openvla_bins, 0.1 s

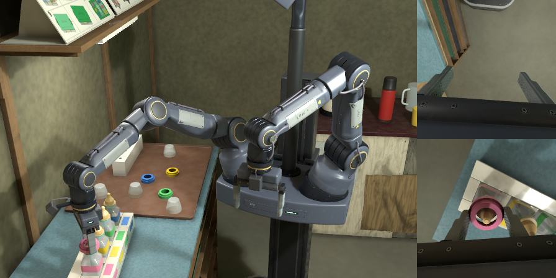R -345 303 1365, 1 91 41, -47 -36 81, 56. L 137 188 1296, 2 91 41, 93 14 -34, 110. Base. Camera 988, -1 -91 -41

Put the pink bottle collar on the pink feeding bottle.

128 128 128 128 128 128 107 128 128 128 128 128 128 255 128 128 128
